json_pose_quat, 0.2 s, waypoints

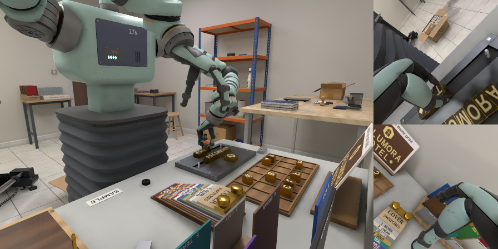R 467 -86 250, 0 0 -100, 100 0 0, 81, tips 13 -10 103, 18 89 104, 3 90 105. L 269 212 42, 11 1 -99, 99 0 11, 11, tips 13 -23 104, 12 -56 105, 6 -38 53. Base. Camera 713 -421 303, -64 74 -22, 76 65 0
{"right": {"position": [0.467, -0.086, 0.250], "rotation": [0.000, -0.707, -0.707, 0.001], "gripper": 0.081, "thumb": [0.013, -0.010, 0.103], "index": [0.018, 0.089, 0.104], "middle": [0.003, 0.090, 0.105]}, "left": {"position": [0.269, 0.212, 0.042], "rotation": [0.035, 0.706, 0.706, 0.044], "gripper": 0.011, "thumb": [0.013, -0.023, 0.104], "index": [0.012, -0.056, 0.105], "middle": [0.006, -0.038, 0.053]}, "base": [0.000, 0.000, 0.000]}

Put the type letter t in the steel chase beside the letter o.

{"left": {"position": [0.269, 0.212, 0.036], "rotation": [0.027, 0.707, 0.706, 0.039], "gripper": 0.000, "thumb": [0.014, -0.035, 0.101], "index": [0.014, -0.043, 0.101], "middle": [0.006, -0.037, 0.053]}, "base": [0.001, 0.000, 0.000]}
